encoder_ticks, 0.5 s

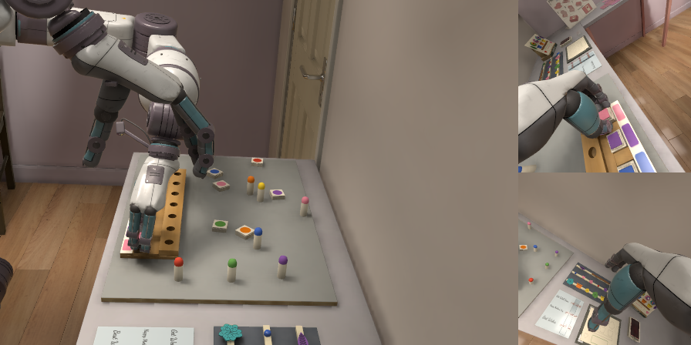R joints 42 94 14 108 90 -77 19, 617 -561 388, 0 0 -100, 100 0 0, 119, tips 21 -14 152, 30 130 154, 6 130 155. L joints 116 15 -97 100 93 -51 -9, 573 -229 51, -9 8 -99, 4 100 8, 28, tips 21 -34 153, 33 -82 154, 9 -82 154. Torso joints 386. Base. Camera 691 -1271 722, 10 89 -44, 99 -7 8
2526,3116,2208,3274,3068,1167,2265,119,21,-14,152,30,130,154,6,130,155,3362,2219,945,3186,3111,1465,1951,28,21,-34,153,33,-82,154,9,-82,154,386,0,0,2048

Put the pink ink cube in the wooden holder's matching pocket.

2525,3114,2207,3274,3067,1167,2264,119,21,-14,152,30,130,154,6,130,155,3357,2244,932,3227,3037,1533,1973,13,21,-45,151,33,-79,153,8,-76,152,387,0,0,2048
